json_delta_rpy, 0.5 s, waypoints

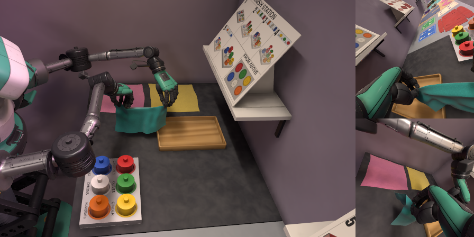R 458 231 941, 4 7 -100, 56 82 8, 0, tips 17 47 120, 21 60 126, 4 60 126, -13 54 122, -28 55 109. L 648 236 945, 9 -10 -99, -53 84 -13, 0, tips 16 -45 122, 21 -57 126, 4 -54 124, -12 -51 122, -28 -53 109. Base. Camera 520 -753 1694, 15 76 -64, 99 -11 10

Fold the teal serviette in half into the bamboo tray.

{"right": {"position": {"x": 3.2, "y": 3.6, "z": -3.1}, "rotation": {"roll": -0.3, "pitch": 0.3, "yaw": 0.0}, "thumb": {"thumb_x": 0.8, "thumb_y": 8.1, "thumb_z": -3.6}, "index": {"index_x": -1.4, "index_y": -12.3, "index_z": -4.2}, "middle": {"middle_x": 0.7, "middle_y": -6.1, "middle_z": -2.8}, "ring": {"ring_x": 0.1, "ring_y": -0.7, "ring_z": -0.3}, "little": {"little_x": 0.1, "little_y": 0.4, "little_z": 0.0}}, "left": {"position": {"x": 3.6, "y": 3.9, "z": -3.9}, "rotation": {"roll": -0.3, "pitch": 0.3, "yaw": 0.0}, "thumb": {"thumb_x": 1.0, "thumb_y": -12.7, "thumb_z": -5.5}, "index": {"index_x": -1.1, "index_y": 12.9, "index_z": -5.0}, "middle": {"middle_x": 0.3, "middle_y": 3.9, "middle_z": -1.5}, "ring": {"ring_x": 0.0, "ring_y": 0.1, "ring_z": 0.0}, "little": {"little_x": 0.1, "little_y": 0.0, "little_z": 0.0}}, "base": {"forward": 50.3, "left": 57.7, "turn_left": 0.1}}
